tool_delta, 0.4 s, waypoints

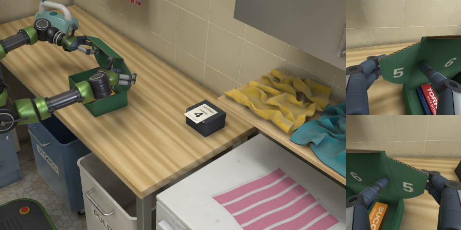R -157 935 1494, 57 35 74, 79 0 -61, 60, tips 0 -39 145, 12 37 146, -12 39 147. L -308 934 1708, 89 34 29, 31 0 -95, 60, tips 0 39 145, 12 -37 147, -12 -38 146. Base. Camera 1102, 2 60 80, 100 -3 0

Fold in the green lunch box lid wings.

R496487487471501511499t500500500i500500500m500498500 L495513487530500489501t500500500i500500500m500500500 B500500500
